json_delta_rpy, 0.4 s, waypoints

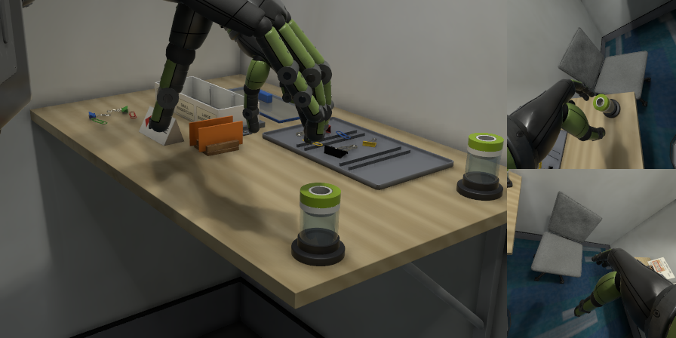R 397 -291 316, 0 0 -100, 100 0 0, 96, tips 15 -12 123, 21 106 124, 4 106 125, -13 107 122, -28 104 102. L 445 94 181, 1 0 -100, -90 43 -1, 69, tips 15 -5 124, 24 -89 126, 7 -89 125, -10 -40 65, -21 -39 59. Base. Camera 416 -818 481, -1 93 -37, 100 1 0

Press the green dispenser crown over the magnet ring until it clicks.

{"right": {"position": {"x": 0.4, "y": 0.0, "z": -0.1}, "rotation": {"roll": -0.1, "pitch": 0.0, "yaw": 0.0}}, "left": {"position": {"x": -13.2, "y": 4.3, "z": 21.7}, "rotation": {"roll": 0.2, "pitch": 0.4, "yaw": -0.1}, "thumb": {"thumb_x": 0.0, "thumb_y": 0.0, "thumb_z": -0.3}, "index": {"index_x": -0.1, "index_y": 0.2, "index_z": 0.0}, "middle": {"middle_x": 0.0, "middle_y": 0.2, "middle_z": 0.0}, "ring": {"ring_x": 0.0, "ring_y": 0.0, "ring_z": 0.7}, "little": {"little_x": 0.2, "little_y": -0.1, "little_z": -0.1}}}
